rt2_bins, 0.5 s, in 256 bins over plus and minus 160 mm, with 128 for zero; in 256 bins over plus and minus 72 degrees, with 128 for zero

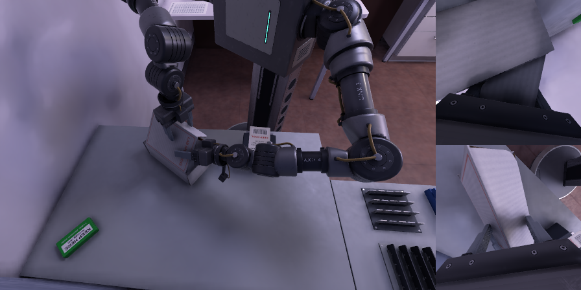R 516 45 166, 1 0 -100, -100 -1 -1, 72. L 539 86 106, 35 -87 -34, 81 10 58, 73. Base. Camera 721 457 701, -38 -43 -82, -70 71 -5

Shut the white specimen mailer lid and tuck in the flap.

0 130 128 121 128 139 128 105 118 156 140 130 128 125 44 128 128 128
